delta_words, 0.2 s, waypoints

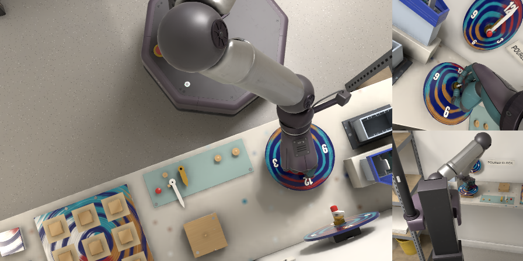R 242 1267 101, 1 100 0, 25 0 -97, 7, tips 17 31 106, 18 62 108, 6 45 63, -10 43 56, -22 42 51. Base. Camera 1320, 1 99 13, 100 -1 0

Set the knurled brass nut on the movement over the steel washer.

R left 1 down 2 away 2 cw 29 tipleft 1 close 7t500504498i501492496m500500500r500500500l500500500 B500500500
